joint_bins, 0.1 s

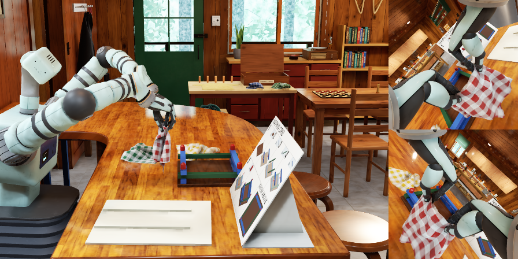R joints 121 53 -83 101 106 -75 85, 542 -12 1205, 6 11 -99, 95 31 9, 0, tips 13 32 105, 19 42 106, 4 48 104. L joints 141 59 -110 106 110 -57 80, 538 64 1204, 7 -9 -99, -97 24 -9, 0, tips 13 -34 104, 18 -43 106, 3 -47 104. Torso joints 262. Base. Camera 695 -1695 1626, -3 97 -24, 100 3 0

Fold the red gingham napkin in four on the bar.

126 130 128 132 128 129 128 0 128 128 128 128 128 128 128 128 128 130 127 124 130 127 133 129 0 128 128 128 128 128 128 128 128 128 129 128 128 128
